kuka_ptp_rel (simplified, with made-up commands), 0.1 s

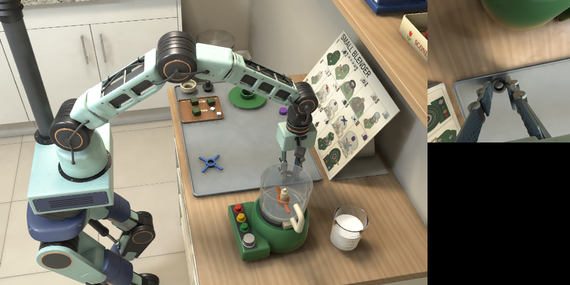R joints 14 46 12 76 -10 59 85, 624 -70 43, 0 0 -100, -100 -7 0, 28. Torso joints 335. Base. Camera 246 -964 1080, 12 71 -70, 99 -16 0

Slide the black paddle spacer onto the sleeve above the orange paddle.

PTP_REL {A1 0.34, A2 -1.69, A3 0.32, A4 -1.05, A5 0.31, A6 2.71, A7 -0.42}
GRIP(0.5)
